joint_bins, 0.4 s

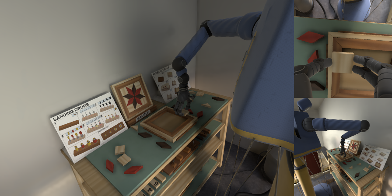R joints 86 51 -116 129 -69 -21 89, 502 -260 85, 0 -1 -100, 23 97 -1, 53, tips 0 -40 166, 15 36 164, -15 36 164. Torso joints 891. Camera 132 752 773, 49 -74 -46, -86 -51 -10

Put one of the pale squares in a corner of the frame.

119 107 130 119 130 123 141 64 128 128 128 128 128 128 128 128 128 129
